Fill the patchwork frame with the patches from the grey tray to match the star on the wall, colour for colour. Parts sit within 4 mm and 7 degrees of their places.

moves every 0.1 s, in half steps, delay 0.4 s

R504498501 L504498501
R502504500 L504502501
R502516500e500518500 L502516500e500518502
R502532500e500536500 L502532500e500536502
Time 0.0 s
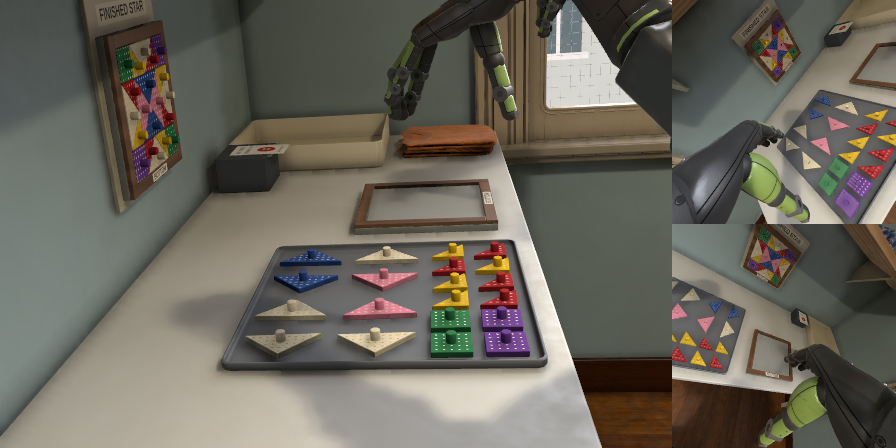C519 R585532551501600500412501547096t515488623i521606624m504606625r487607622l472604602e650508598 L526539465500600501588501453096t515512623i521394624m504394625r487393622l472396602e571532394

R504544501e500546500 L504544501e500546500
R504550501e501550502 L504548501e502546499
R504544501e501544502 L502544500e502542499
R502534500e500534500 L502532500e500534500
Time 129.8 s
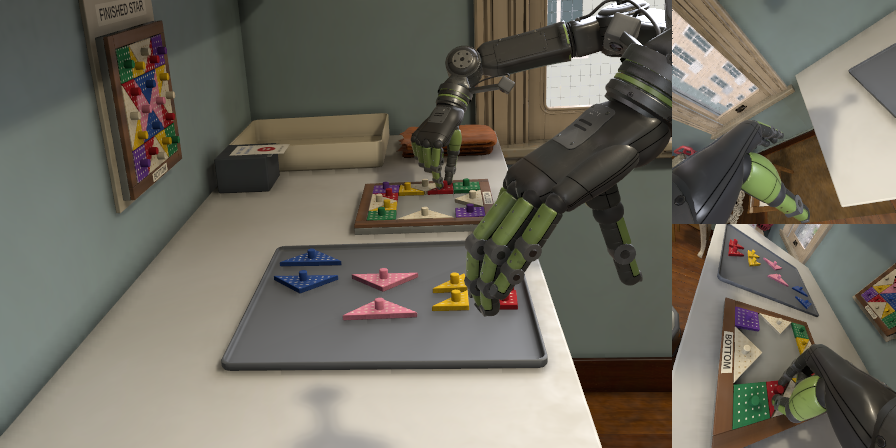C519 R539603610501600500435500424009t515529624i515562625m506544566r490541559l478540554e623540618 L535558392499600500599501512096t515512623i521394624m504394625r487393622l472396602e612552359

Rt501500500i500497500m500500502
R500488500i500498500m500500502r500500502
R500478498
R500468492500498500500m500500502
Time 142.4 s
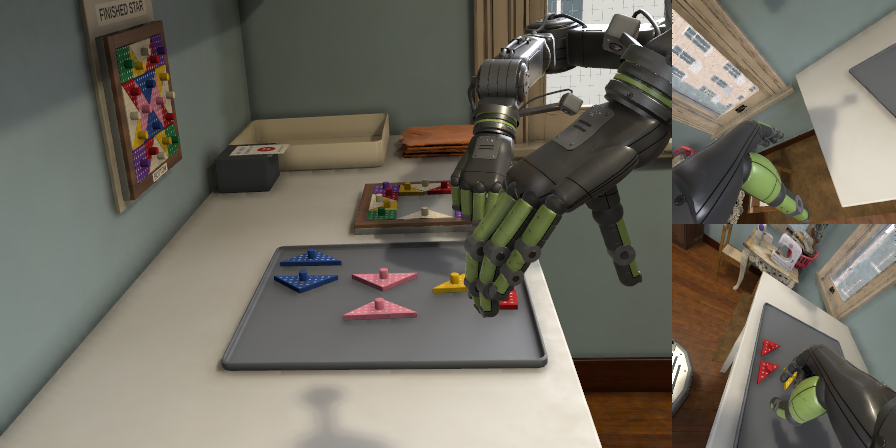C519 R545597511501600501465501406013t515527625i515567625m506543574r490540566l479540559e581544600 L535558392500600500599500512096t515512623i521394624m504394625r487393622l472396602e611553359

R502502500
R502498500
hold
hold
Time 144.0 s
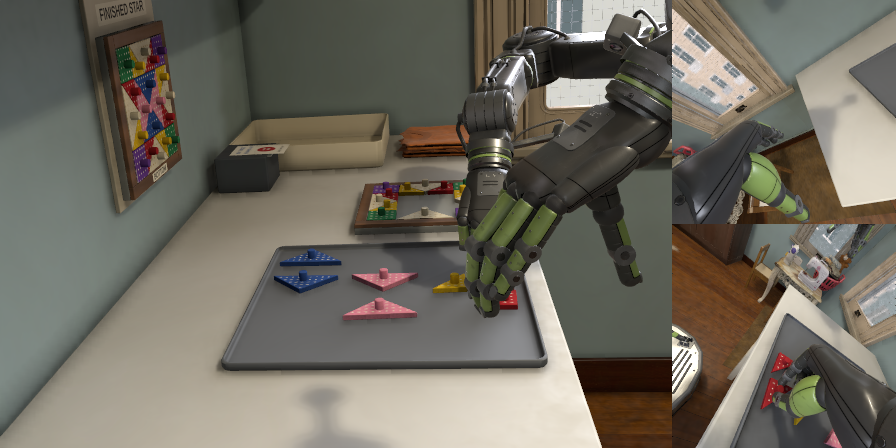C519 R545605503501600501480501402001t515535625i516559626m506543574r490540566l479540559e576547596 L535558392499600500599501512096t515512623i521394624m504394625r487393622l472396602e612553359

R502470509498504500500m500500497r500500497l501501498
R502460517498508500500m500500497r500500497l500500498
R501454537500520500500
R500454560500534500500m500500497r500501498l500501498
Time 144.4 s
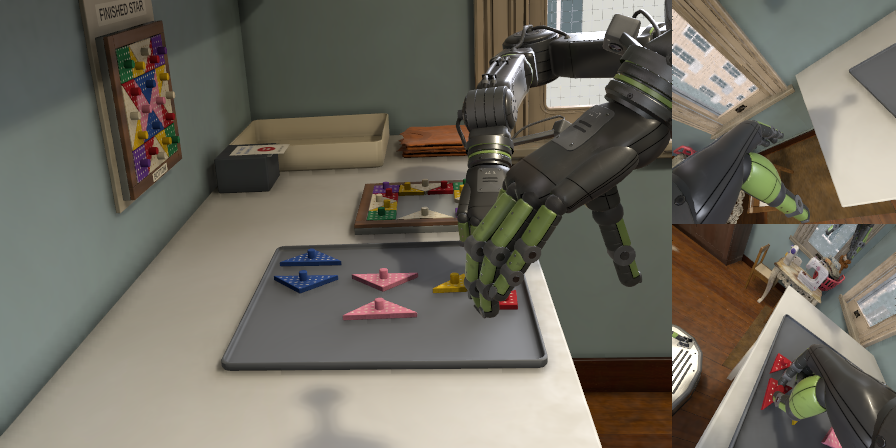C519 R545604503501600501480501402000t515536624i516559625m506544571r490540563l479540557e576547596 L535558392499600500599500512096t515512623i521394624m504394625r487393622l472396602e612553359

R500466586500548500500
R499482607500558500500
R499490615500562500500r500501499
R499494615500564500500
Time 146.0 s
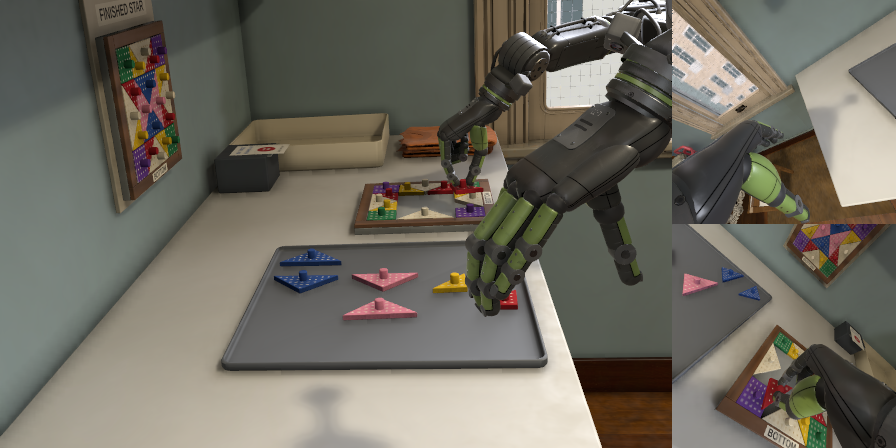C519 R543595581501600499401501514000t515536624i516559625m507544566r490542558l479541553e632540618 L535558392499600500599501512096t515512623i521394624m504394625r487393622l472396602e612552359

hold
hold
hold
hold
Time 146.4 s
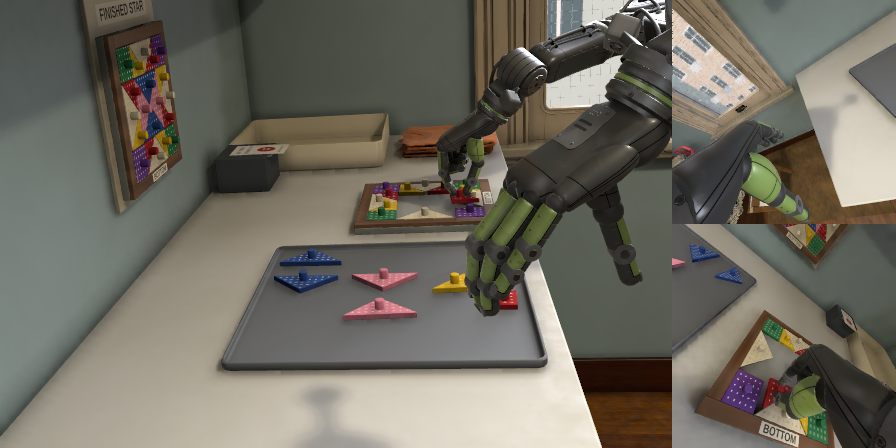C519 R543600585501600500402501521000t515536624i516559625m507544566r490542558l479541553e632540618 L535558392499600500599501512096t515512623i521394624m504394625r487393622l472396602e612552359

R501498496
hold
R500498498
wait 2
R500500498500506500500
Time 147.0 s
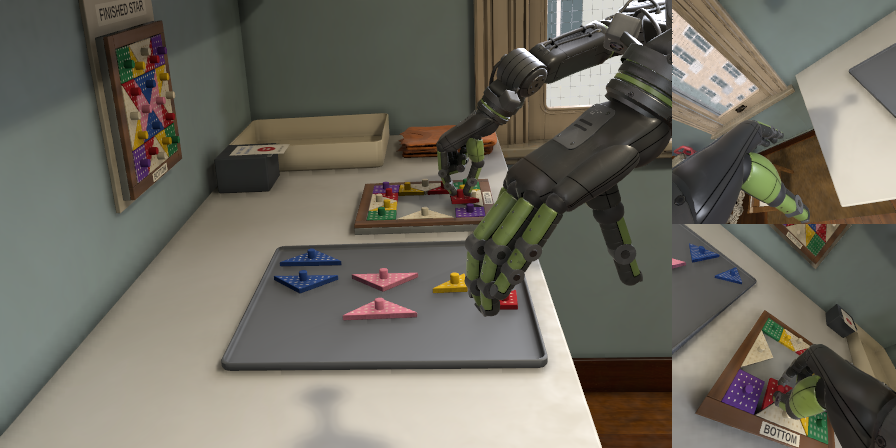C519 R543600584501600500402501521000t515536624i516559625m507544566r490542558l479541553e632540618 L535558392499600500599501512096t515512623i521394624m504394625r487393622l472396602e612552359

R502502499500510500500
R502508499
R502510499
R505508495
R510504494
R507504496
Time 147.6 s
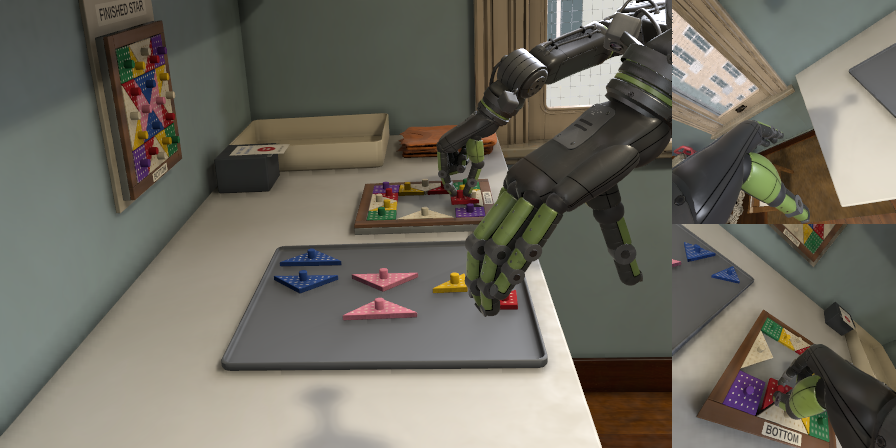C519 R543601584501600500403501525000t515536624i516559625m507544566r490542558l479541553e631540618 L535558392499600500599501512096t515512623i521394624m504394625r487393622l472396602e612552359

R504506499
hold
hold
hold
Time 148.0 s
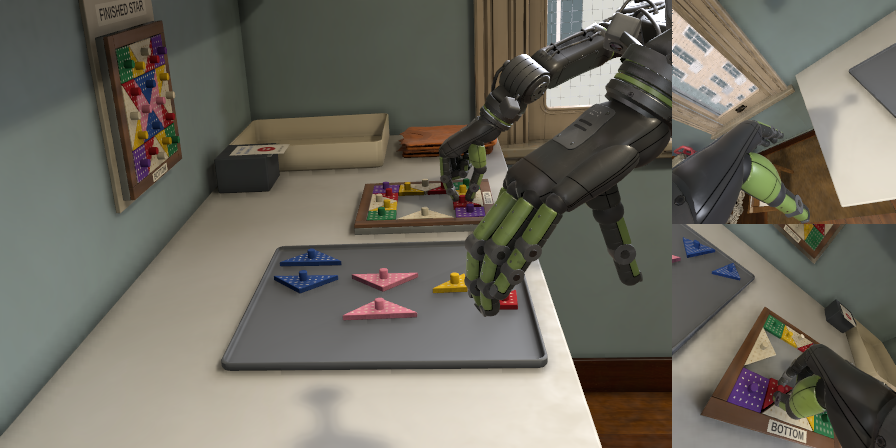C519 R544603583500600500403501525000t515536624i516559625m507544566r490542558l479541553e631540618 L535558392499600500599501512096t515512623i521394624m504394625r487393622l472396602e612552359

hold
hold
R500500500
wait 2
Rt500504499i500496499
Rt500499500i500499500
Rt500498500i500502500
Rt500496500i499504500
Rt500492500i499508500m500500502r500500502l500499501
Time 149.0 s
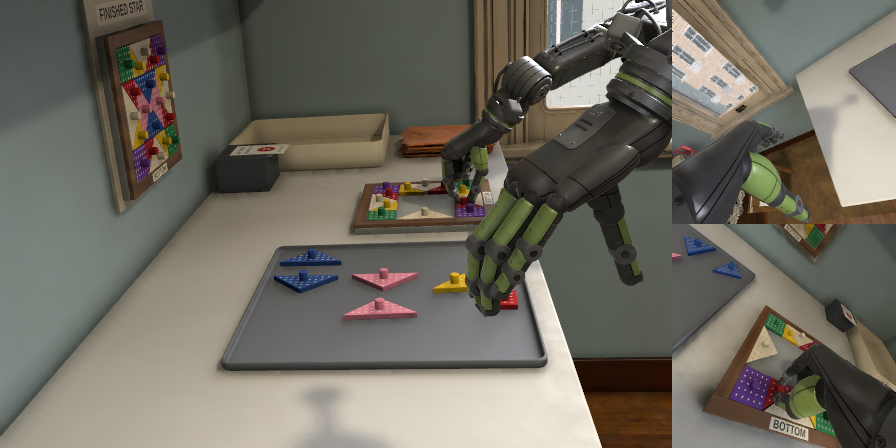C519 R545604583501600500403501525001t515535624i516559625m507544566r490542558l479541553e631540618 L535558392499600500599501512096t515512623i521394624m504394625r487393622l472396602e612552359

Rt500492500i499509500l500499504
Rt500492500m500500502l500499504
Ri500501500m500500502r500500502l500499504
R500494500m500500502
R500484500i500498500m500500502r500500502
R501474496t500501500m500500502r499500502l501500501
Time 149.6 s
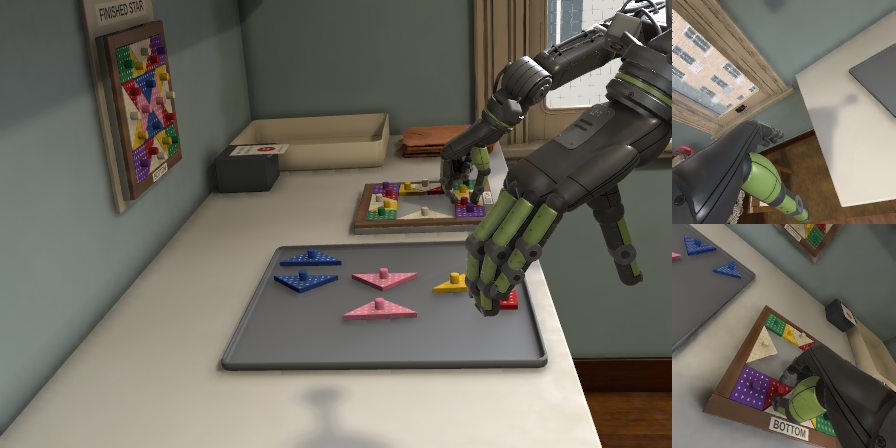C519 R545604583501600500403501525013t515528624i515568625m507544567r490542560l479540555e631540618 L535558392499600500599501512096t515512623i521394624m504394625r487393622l472396602e612552359

R500466490t500503500m500500502l501500501
R496468474m500500502r500500502
R491478453m499500502l500500501
R487488427m499500502
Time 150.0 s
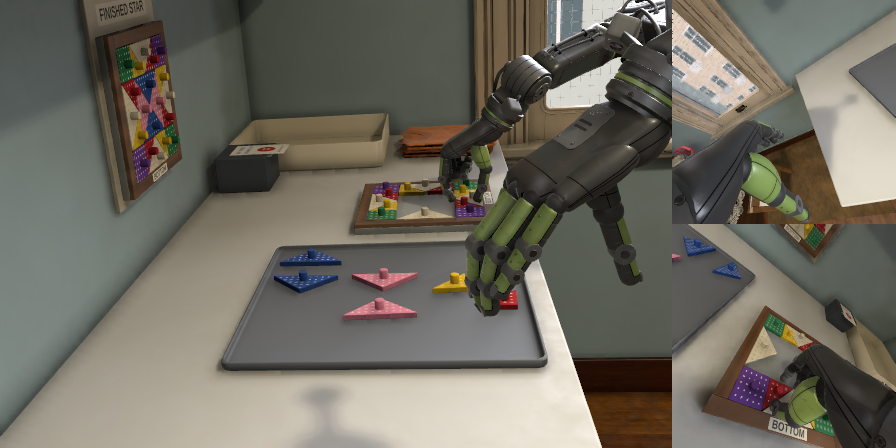C519 R545602583501600500403501525016t515524624i515567625m507544569r490542562l478539558e632540618 L535558392499600500599501512096t515512623i521394624m504394625r487393622l472396602e612552359

R480490405500498500500m500500502r500499501
R479492392m500500502
R479492390500496500500r500499501e380502469
R479492390
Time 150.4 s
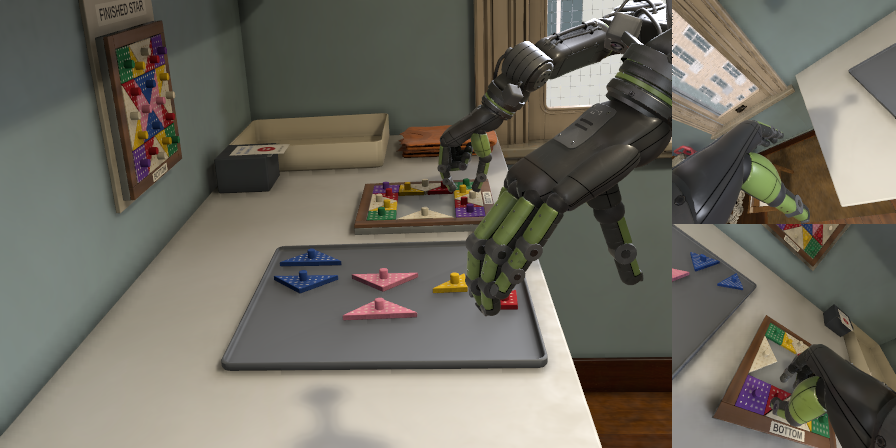C519 R543596576501600500403501525013t515527624i515567625m506543572r490541564l479539560e624541618 L535558392499600500599501512096t515512623i521394624m504394625r487393622l472396602e612552359

R479494390500498500500
R481500391500498500500
R481502392500496500500e394504421
R481504392e402502412
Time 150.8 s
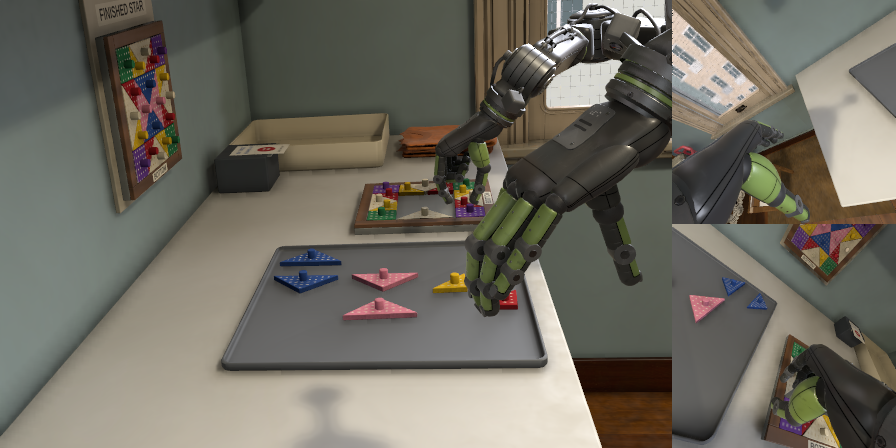C519 R538595552501600500403500523013t515527624i515567625m506543574r490540565l479539560e598541611 L535558392499600500599501512096t515512623i521394624m504394625r487393622l472396602e612552359

R481506391500498500500e411506408
R483510401e428506415
R486514421500498500500
R491520444500498502500
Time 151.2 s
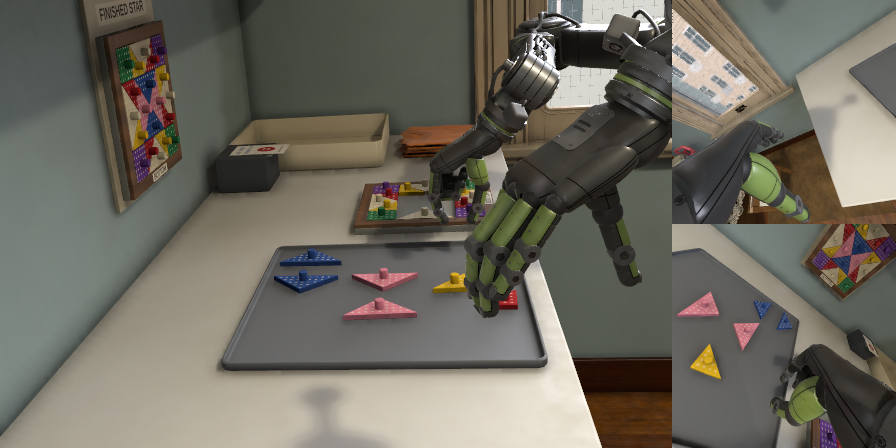C519 R534595528501600501402501521013t515527624i515567625m506543574r490540566l479539560e575543594 L535558392500600500599500512096t515512623i521394624m504394625r487393622l472396602e612552359

R496526466
R499522485
hold
hold
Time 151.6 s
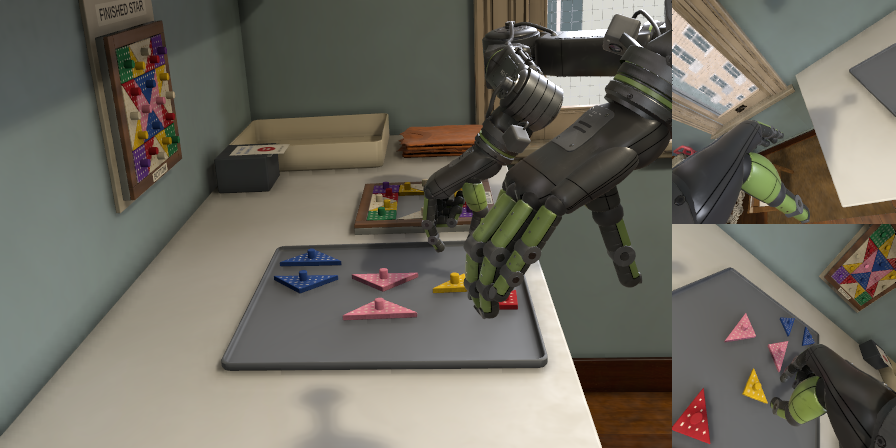C519 R530598508501600501402501520013t515527624i515567625m506543574r490540566l479539560e562545578 L535558392499600500599500512096t515512623i521394624m504394625r487393622l472396602e612552359

R501498502
hold
hold
hold
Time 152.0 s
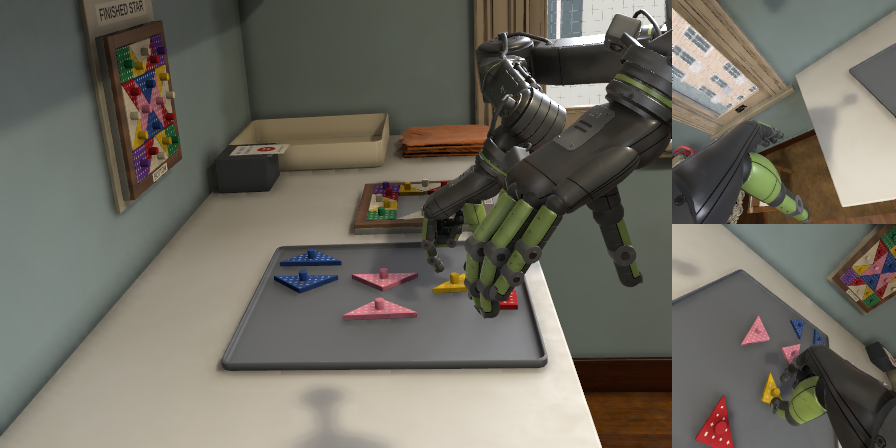C519 R529602505500600501402500520013t515527624i515567625m506543574r490540566l479539560e561547576 L535558392499600500599501512096t515512623i521394624m504394625r487393622l472396602e612552359

R501498504
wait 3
R502506500t500504500i500495500
R502516500
R502516500t500504500i500495500
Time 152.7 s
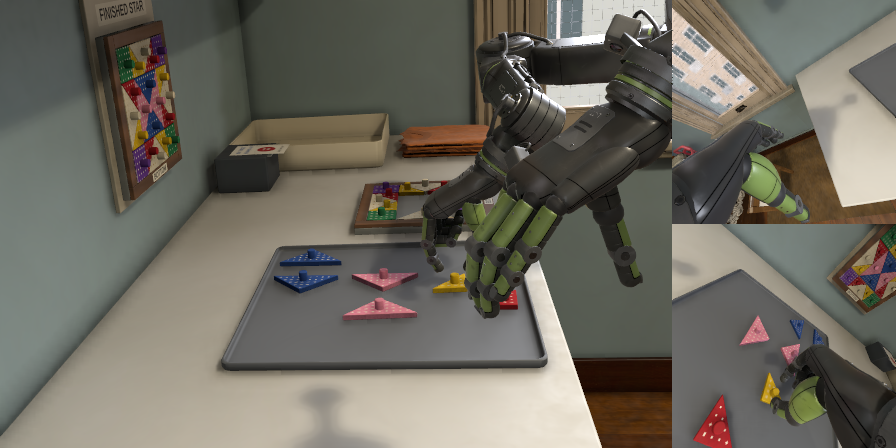C519 R529602505500600501402500520013t515527624i515567625m506543574r490540566l479539560e562547576 L535558392499600500599501512096t515512623i521394624m504394625r487393622l472396602e612552359

R501508502t500504500i501495500
R501502502t500504500i501495500
Rt500504500i501495500
Rt500504500i500495500
Rt500502499i500497499
